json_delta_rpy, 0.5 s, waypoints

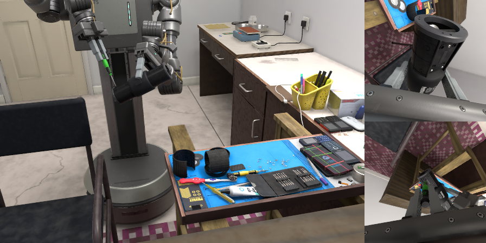R 492 -38 305, 44 30 -85, -76 62 -18, 16. L 570 98 235, 72 -25 -65, 50 -46 74, 69. Camera 1620 47 611, -88 15 -46, 18 98 -3

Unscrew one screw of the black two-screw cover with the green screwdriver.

{"right": {"position": {"x": -1.1, "y": 2.7, "z": 1.1}, "rotation": {"roll": 17.8, "pitch": 31.7, "yaw": -52.3}, "grip": 0.00}, "left": {"position": {"x": -0.5, "y": 0.3, "z": 1.0}, "rotation": {"roll": -0.1, "pitch": -0.1, "yaw": 0.0}, "grip": 0.46}}
